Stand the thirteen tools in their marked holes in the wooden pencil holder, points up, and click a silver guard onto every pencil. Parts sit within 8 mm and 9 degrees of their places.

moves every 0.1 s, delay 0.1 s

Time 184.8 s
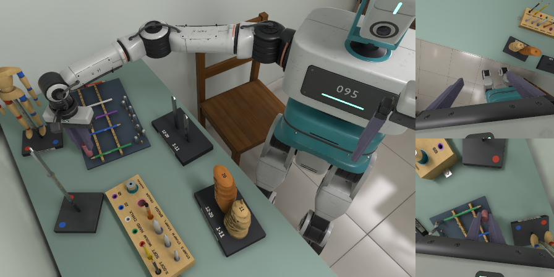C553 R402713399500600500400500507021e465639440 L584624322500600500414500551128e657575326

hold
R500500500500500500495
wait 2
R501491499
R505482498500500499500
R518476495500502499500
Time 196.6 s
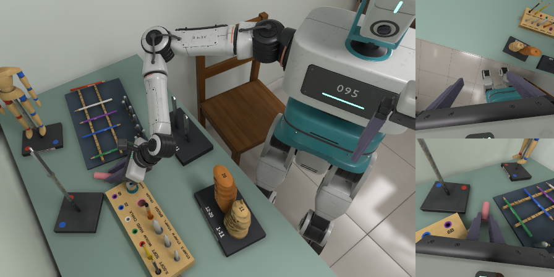C553 R423723378429571506508500600020e465646443 L584624322500600500414500551128e657574326

hold
R500491500500501499495
R501481500
R503470499498502495500
R506463497496503490500
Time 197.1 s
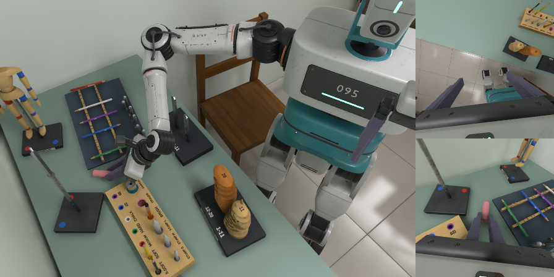C553 R423718378431572506509500600020e465644443 L584624322500600500414500551128e657574326

R509465495494504486500
R510472495494505484500
R511478494494506484500
R512481493493506484500
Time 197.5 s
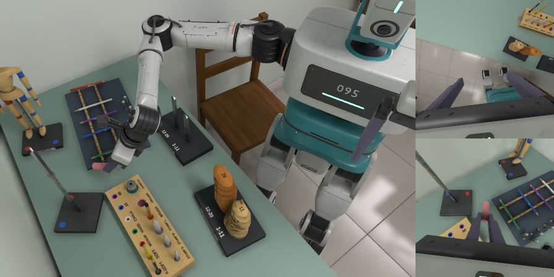C553 R427704376448585503516506598020e466639448 L584624322500600500414500551128e657574326

R512484493493505484500
R513486492493505484500
R513488491494506484500
R514489490494506484500
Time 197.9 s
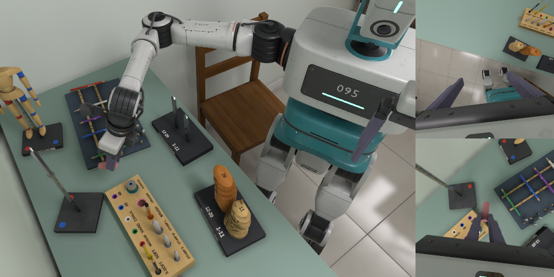C553 R433697372470596497527511596020e466637448 L584624322500600500414500551128e657574326

R514491490493505484500
R514492490493505484500
R513493489493505484500
R513494488493505484500
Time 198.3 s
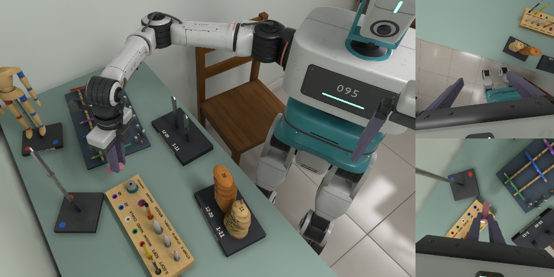C553 R439693368494599489537513592020e465636446 L584624322500600500414500551128e657574326

R513495488493505484500
R513496488494505484500
R513498488494505484500
R512499488493506484500
